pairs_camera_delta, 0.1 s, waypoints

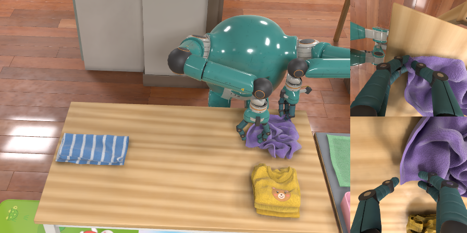R 285 77 1645, -2 73 68, 100 4 -2, 40, tips 0 -29 145, 12 28 146, -12 28 147. L 441 -6 1773, -2 73 68, 20 67 -71, 0, tips 0 12 145, 12 -3 148, -12 -6 147. Base. Camera 1993, 2 -73 -68

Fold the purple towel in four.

R: position x=-3 y=-2 z=+2 rotation rx=+0.0 ry=-0.2 rz=+0.2 grip=-4 thumb thumb_x=+0 thumb_y=+1 thumb_z=+0 index index_x=+0 index_y=-1 index_z=+0 middle middle_x=+0 middle_y=-1 middle_z=+0 | L: position x=+0 y=+1 z=+2 rotation rx=+0.1 ry=+0.1 rz=-0.1 thumb thumb_x=+0 thumb_y=-11 thumb_z=-4 index index_x=+0 index_y=+11 index_z=-5 middle middle_x=+0 middle_y=+9 middle_z=-4 | base forward=+0 left=+0 turn_left=+0.0
